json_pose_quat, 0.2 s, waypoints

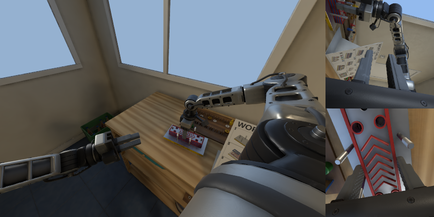R 332 -445 840, 0 1 -100, -31 95 1, 57. L 360 -158 1000, -31 -95 1, 0 1 100, 25. Base. Camera 105 -58 1327, 60 -54 -59, -67 -75 0
{"right": {"position": [0.332, -0.445, 0.840], "rotation": [0.000, -0.158, 0.987, 0.003], "gripper": 0.057}, "left": {"position": [0.360, -0.158, 1.000], "rotation": [0.700, 0.696, -0.111, -0.113], "gripper": 0.025}, "base": [0.000, 0.000, 0.000]}

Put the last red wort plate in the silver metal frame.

{"right": {"position": [0.332, -0.445, 0.841], "rotation": [0.001, -0.158, 0.987, 0.003], "gripper": 0.068}, "left": {"rotation": [0.708, 0.685, -0.160, -0.064]}}
